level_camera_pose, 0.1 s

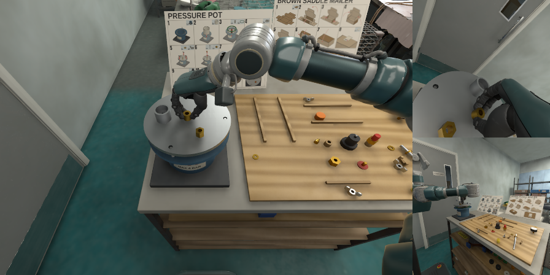R -46 348 349, -12 99 6, -94 -13 31, 10, tips 14 36 123, 24 61 126, 6 61 126, -10 40 59, -20 38 54. Base. Head 0 52. Camera 541, 0 79 62, 100 0 0
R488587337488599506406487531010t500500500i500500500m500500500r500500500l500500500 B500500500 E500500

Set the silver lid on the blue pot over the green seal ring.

R488586337488599506406487531000t505531485i497483493m500485493l501500500
